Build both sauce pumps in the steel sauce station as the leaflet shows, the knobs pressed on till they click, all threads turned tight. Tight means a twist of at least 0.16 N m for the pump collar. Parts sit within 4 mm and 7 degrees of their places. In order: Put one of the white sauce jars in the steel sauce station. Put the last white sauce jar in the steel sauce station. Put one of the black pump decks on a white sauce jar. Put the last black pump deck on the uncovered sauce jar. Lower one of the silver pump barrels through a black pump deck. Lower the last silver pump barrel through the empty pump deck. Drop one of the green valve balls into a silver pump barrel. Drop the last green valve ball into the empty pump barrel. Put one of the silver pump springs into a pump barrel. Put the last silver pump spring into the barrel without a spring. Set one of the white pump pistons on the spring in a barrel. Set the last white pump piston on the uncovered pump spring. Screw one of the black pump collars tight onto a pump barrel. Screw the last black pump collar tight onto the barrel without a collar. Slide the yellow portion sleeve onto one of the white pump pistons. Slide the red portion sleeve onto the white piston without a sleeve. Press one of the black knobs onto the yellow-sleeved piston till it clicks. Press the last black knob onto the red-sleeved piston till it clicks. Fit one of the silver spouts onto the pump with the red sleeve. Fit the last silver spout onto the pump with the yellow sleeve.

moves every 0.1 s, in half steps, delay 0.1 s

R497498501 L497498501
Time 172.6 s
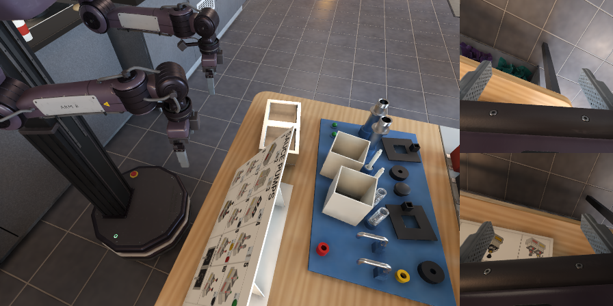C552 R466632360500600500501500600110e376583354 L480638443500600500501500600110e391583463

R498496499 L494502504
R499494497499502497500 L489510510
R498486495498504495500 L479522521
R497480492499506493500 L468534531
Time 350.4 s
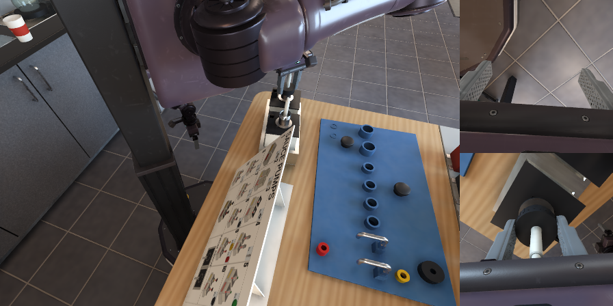C552 R545632422500600500408500460049e569533359 L447736461500600500464500593110e416604427

R499498497500536500500
R499498497500536500500e498494504
R499498497500526500500
R499498497500518500500e499494502
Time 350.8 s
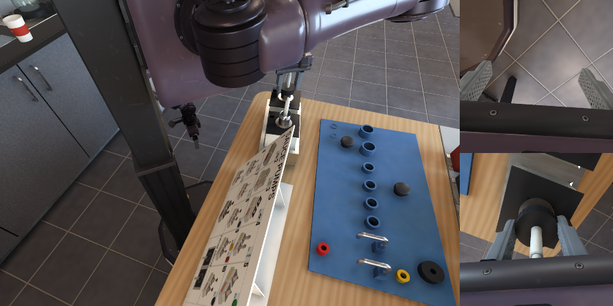C552 R545632422500600500401500486049e569534359 L447736461500600500464500593110e417603427

R499498497500514500500
R499498497501512498500e500496500
R501498498501512498500
R501498498500514500500
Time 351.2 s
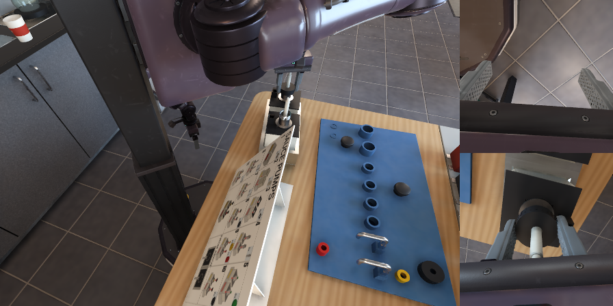C552 R545632422500600500400500495049e569533360 L447736461500600500464500593110e417603428

R501498498500516500500
R499498497500496500500
hold
hold
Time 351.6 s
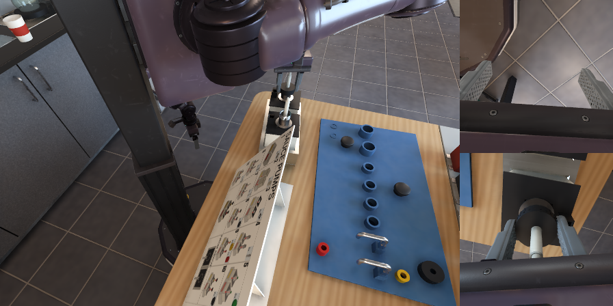C552 R545632422500600500400500497049e569533359 L447736461500600500464500593110e417603428

hold
hold
R497498496500500500520
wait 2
R499498497
hold
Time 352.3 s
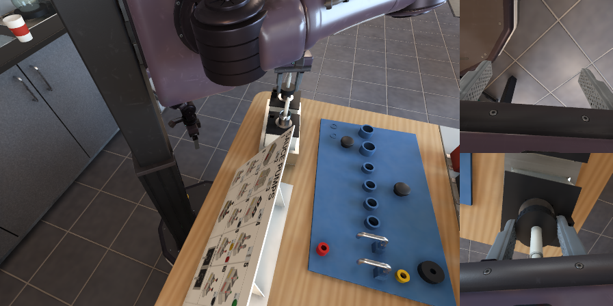C552 R545632422500600500400500496057e569533359 L447736461500600500464500593110e417603428

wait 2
R499500497
R499496497
R499484497
R499472497
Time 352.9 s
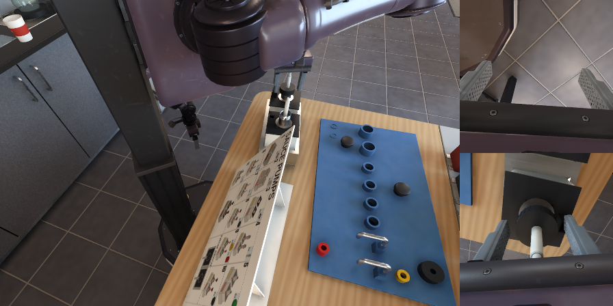C552 R545631422500600500400500496068e569533359 L447736461500600500464500593110e417603428

R498460499e498470495
R501460494501498498500e494454495
R507476481500492500500e498462486
R515494463500484500500e506480468
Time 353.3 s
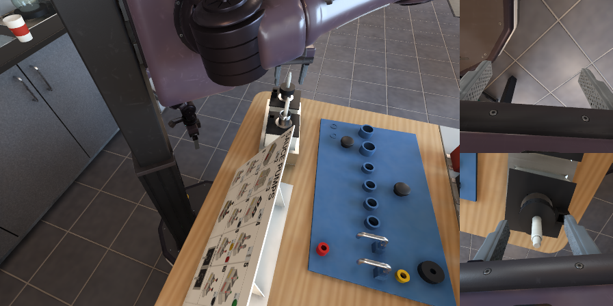C552 R545624421501600500400501494068e568525357 L447736461500600500464500593110e417603428

R529504443500474500500e512484446
R539512421500466500500
R548518403500458500500
R554524395500452500500
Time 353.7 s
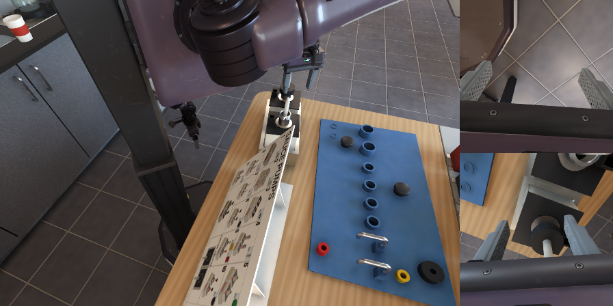C552 R552626408500600500404500473068e571523342 L447736461500600500464500593110e417603428

R552528394500450500500
R552530394500450500500
R555530393500450500500
R555528393500448500500e484526397
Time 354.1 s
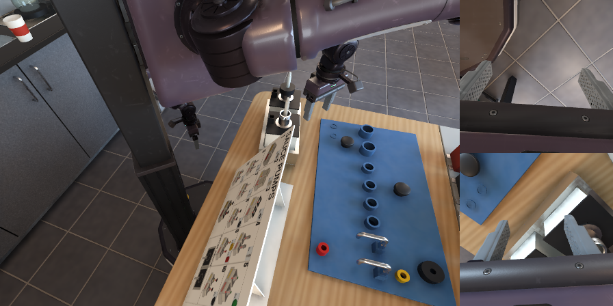C552 R565632385500600500421500439068e571524320 L447736461500600500464500593110e417603428

R552528394500448500500e478554388
R553530392500450500500e467562387
R555530393499450497500e461548409
R554530395499448497500e459534423
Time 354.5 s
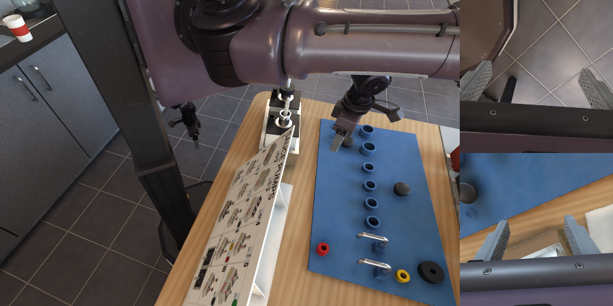C552 R576638365499600501445500416068e567532301 L447736461500600500464500593110e417603428

R554530395498448499500e456532429
R554530395498450499500
R553528397500450500500
R553526397501450498500e470516464
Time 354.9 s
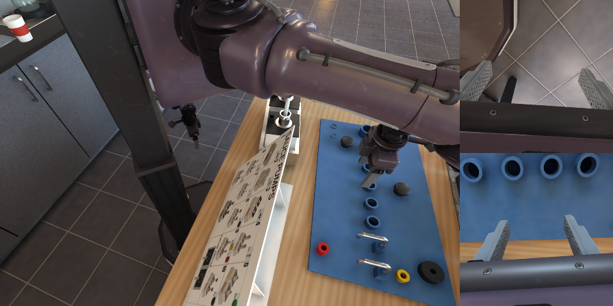C552 R590646338500600500485500401068e556540283 L447736461500600500464500593110e416603427

R554528395499450497500e477516474
R552530394498448499500
R553528397500448500500
R553528397500450500500
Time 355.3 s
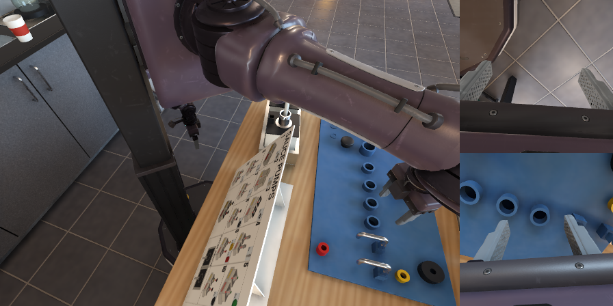C552 R603653315500600500524500403068e553542280 L447736461500600500464500593110e417603428

R552528399499450497500
R550526404499452497500e513522515
R541520418499460497500e515526516
R530516437500468500500e517522521
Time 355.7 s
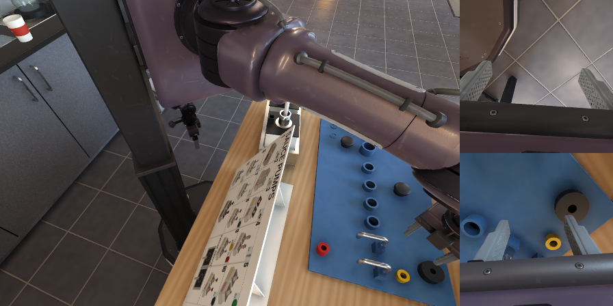C552 R615659293500600500556500417068e555546283 L447736461500600500464500593110e417603428

R521510461500480500500
R511504481498490499500
R503498493499496497500
hold
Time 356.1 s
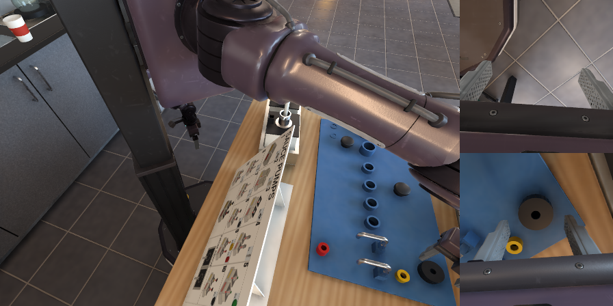C552 R619661286500600500567500426068e557548285 L447736461500600500464500593110e417603428

hold
R497498501
hold
hold
R496498505
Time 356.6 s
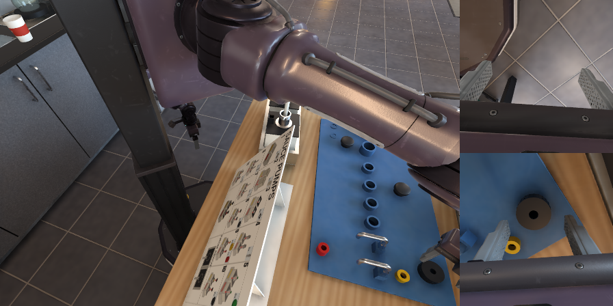C552 R619661286500600500567500426068e557548285 L447736461500600500464500593110e417603428

hold
hold
hold
R498510504
R497524505
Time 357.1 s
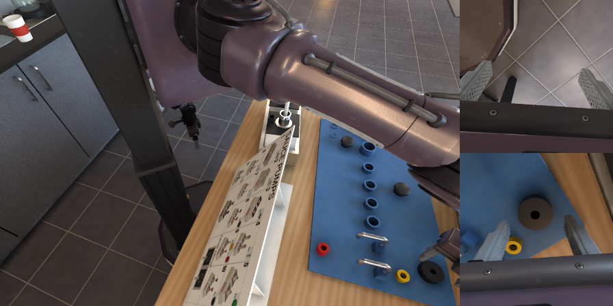C552 R619662286500600500567500426068e557549285 L447736461500600500464500593110e417603428

R497532505
R498534504
R496528503
R497520501
